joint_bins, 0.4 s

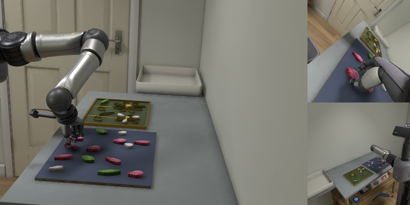R joints 116 64 -89 112 -95 100 -5, -8 -445 29, 0 0 -100, 99 17 0, 11, tips 13 23 104, 12 57 105, 6 37 58, -8 34 52. Torso joints 741. Base. Camera -894 -1115 520, 87 38 -30, 42 -91 5

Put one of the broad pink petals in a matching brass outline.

128 86 133 153 137 125 150 0 128 128 128 129 127 128 128 128 126 128 128 127 128 128 128 128
